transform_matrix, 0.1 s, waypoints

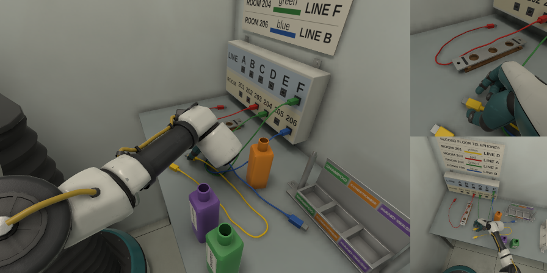R 418 -366 30, -8 58 -81, 99 14 0, 17, tips 15 25 124, 15 69 125, 6 43 74, -10 40 66, -21 39 60. Base. Camera 54 -666 442, 65 46 -60, 56 -83 -2
matrix: -0.118 0.990 -0.080 0.418 0.799 0.142 0.584 -0.366 0.589 0.005 -0.808 0.030; gripper: 0.017; thumb: 0.015 0.025 0.124; index: 0.015 0.069 0.125; middle: 0.006 0.043 0.074; ring: -0.010 0.040 0.066; little: -0.021 0.039 0.060
base: 0.000 0.000 0.000

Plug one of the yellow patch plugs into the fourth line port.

matrix: -0.125 0.988 -0.093 0.417 0.802 0.156 0.577 -0.367 0.584 -0.002 -0.812 0.025; thumb: 0.016 0.025 0.124; index: 0.015 0.070 0.125; middle: 0.006 0.044 0.073; little: -0.021 0.040 0.060
